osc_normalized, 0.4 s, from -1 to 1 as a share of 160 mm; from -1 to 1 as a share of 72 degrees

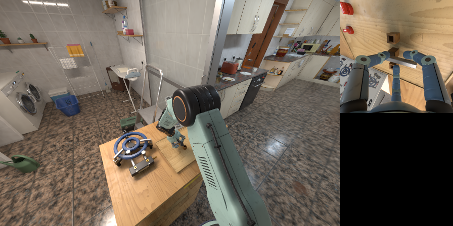R 512 -100 61, 8 -44 -90, 34 85 -39, 35, tips 0 -25 147, 22 13 147, -22 12 146. Base. Camera 50 174 713, 74 -33 -59, -41 -91 0

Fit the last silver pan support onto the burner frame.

[0.002, -0.002, -0.020, 0.000, 0.000, 0.000, 0.64, 0.000, 0.027, 0.004, -0.031, -0.019, 0.002, 0.026, -0.013, 0.000, 0.000, 0.000, 0.000]
